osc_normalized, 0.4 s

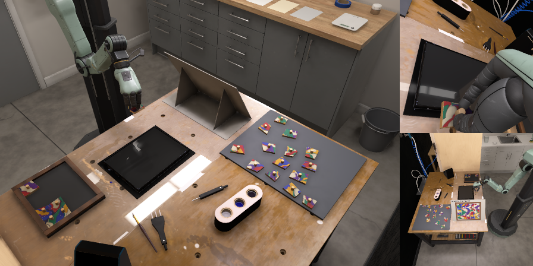R 312 477 154, 0 0 -100, 74 67 0, 2, tips 19 38 148, 22 66 150, 8 52 87, -13 48 77. Base. Camera 1243 1091 1027, -68 -24 -69, -33 94 0

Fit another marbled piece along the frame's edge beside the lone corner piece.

[0.000, 0.000, 0.000, 0.000, 0.000, 0.000, 0.99, 0.000, 0.000, 0.000, 0.000, 0.000, 0.000, 0.000, 0.000, 0.000, 0.000, 0.000, 0.000, 0.124, 0.002, 0.044]
